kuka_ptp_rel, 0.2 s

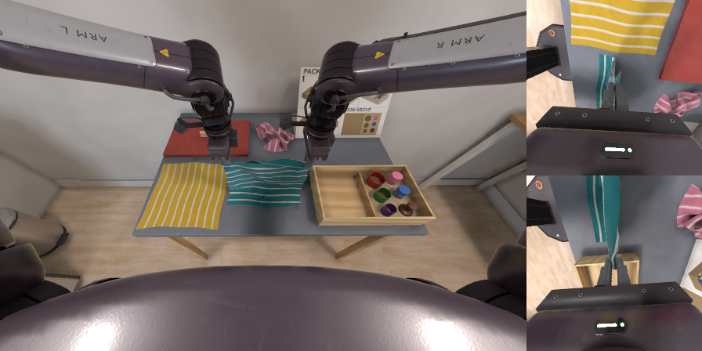R joints 127 29 -128 108 -63 25 73, 469 -140 196, 0 0 -100, 100 1 0, 9. L joints 129 24 -128 107 -60 27 -100, 466 112 201, 0 0 -100, 100 1 0, 2. Torso joints 730. Base. Head 0 56. Camera 127 0 628, 55 0 -83, 0 -100 0

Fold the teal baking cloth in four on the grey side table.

R: PTP_REL {A1 -4.30, A2 -0.44, A3 1.85, A4 -3.91, A5 -1.54, A6 -1.84, A7 -2.57}
R: GRIP(6.2)
L: PTP_REL {A1 -3.49, A2 -0.74, A3 0.55, A4 -3.57, A5 -0.72, A6 -1.43, A7 -2.21}
L: GRIP(3.1)
